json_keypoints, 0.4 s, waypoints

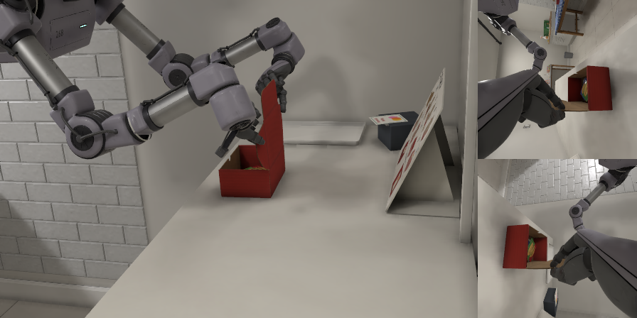R 561 -123 162, 43 61 -67, -71 68 18, 0, tips 14 40 124, 21 52 125, 5 44 69, -11 40 61, -27 38 55. L 565 133 162, 41 -63 -66, 73 66 -18, 0, tips 14 -36 124, 21 -49 125, 5 -44 67, -12 -41 58, -27 -38 54. Base. Camera 852 -1404 588, -24 91 -34, 97 23 -8
{"right": {"points": [509.4, -196.8, 241.7, 567.7, -130.2, 160.1, 553.5, -116.5, 163.6], "thumb": [14.2, 39.6, 123.7], "index": [20.8, 51.9, 125.2], "middle": [5.0, 43.7, 68.7], "ring": [-11.4, 40.1, 60.8], "little": [-27.2, 38.0, 55.2]}, "left": {"points": [516.2, 208.5, 241.7, 572.3, 139.9, 160.2, 557.7, 126.6, 163.7], "thumb": [14.4, -36.4, 124.1], "index": [20.6, -49.0, 125.2], "middle": [5.0, -43.5, 66.8], "ring": [-11.5, -41.0, 58.5], "little": [-27.2, -37.7, 53.9]}, "base": [0.0, 0.0, 0.000]}

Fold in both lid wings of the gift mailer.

{"right": {"points": [491.5, -184.2, 245.3, 553.5, -126.4, 159.8, 541.2, -111.1, 163.6], "thumb": [15.8, 47.5, 121.2], "index": [19.9, 44.4, 122.3], "middle": [5.0, 43.7, 64.9], "ring": [-11.4, 41.1, 57.2], "little": [-27.2, 39.0, 52.6]}, "left": {"points": [497.6, 196.5, 245.2, 558.5, 137.1, 160.0, 545.8, 122.1, 163.7], "thumb": [15.9, -43.6, 122.2], "index": [19.8, -41.9, 121.7], "middle": [5.0, -44.6, 63.0], "ring": [-11.6, -42.3, 56.0], "little": [-27.3, -39.4, 50.8]}, "base": [-0.1, -0.4, 0.000]}
